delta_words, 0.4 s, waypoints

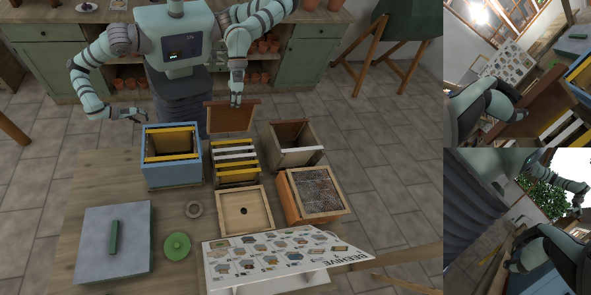R -316 817 704, 46 88 12, 85 -48 22, 30, tips 12 17 105, 18 60 105, 4 60 106. L 85 545 576, 0 100 1, -17 -1 99, 15, tips 13 -25 104, 18 -52 105, 3 -53 105. Base. Camera 985, 7 82 57, 100 -8 0

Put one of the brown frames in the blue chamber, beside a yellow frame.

R right 0 open 1t500500500i499500500m500500500 L left 141 down 7 near 49 tipaway 0 close 15t501484495i499511496m500505498 B500500500
